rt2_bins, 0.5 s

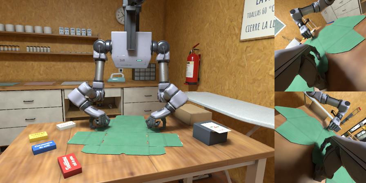R 403 -154 6, 7 13 -99, -1 99 13, 26, tips 15 18 109, 23 73 110, 5 43 74, -11 40 66, -27 38 60. L 402 156 5, 7 -13 -99, 1 99 -13, 26, tips 15 -17 109, 23 -73 110, 5 -44 75, -11 -40 66, -27 -37 59. Base. Camera 1299 66 380, -98 -2 -17, -2 100 2

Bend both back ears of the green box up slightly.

0 128 135 148 122 128 128 225 128 130 127 128 128 128 128 128 128 128 128 128 128 128 128 128 120 149 135 127 129 223 128 126 128 128 128 128 128 128 128 128 128 128 128 128 128 128 128 128
